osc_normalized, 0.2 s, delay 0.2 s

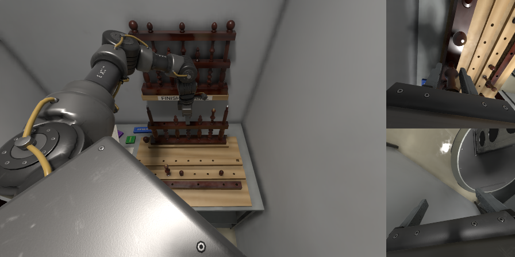R 10 -298 622, 1 2 -100, 1 100 2, 110. L 539 433 1007, 1 0 -100, -77 -64 -1, 40. Base. Head 39 50. Camera 111 49 1610, 50 41 -77, 63 -78 0

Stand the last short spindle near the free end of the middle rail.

[0.000, 0.000, 0.000, 0.000, 0.000, 0.000, -1.00, 0.000, 0.000, 0.000, 0.000, 0.000, 0.000, 0.27, 0.000, 0.000, 0.000, 0.000, 0.000]
